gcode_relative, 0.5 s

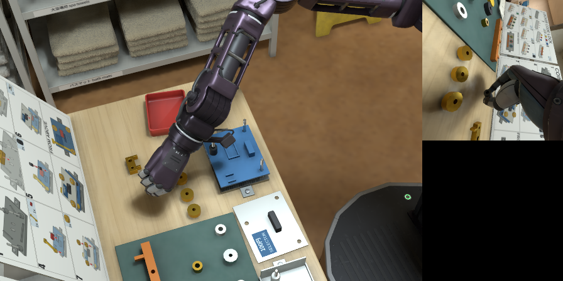R 681 -97 889, 48 -32 -82, 57 82 2, 4, tips 13 25 104, 13 48 106, 5 37 55, -8 34 50, -18 34 45. Base. Camera 766 552 1923, -18 -56 -81, -94 34 -3

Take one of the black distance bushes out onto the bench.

G91 G1 X-26.0 Y-21.3 Z3.4 A21.6 B19.7 C-5.9 S0.0
M100 (middle) 0.1 0.1 -2.1
M100 (ring) 0.1 0.9 -2.3
M100 (little) -0.2 0.8 -1.7
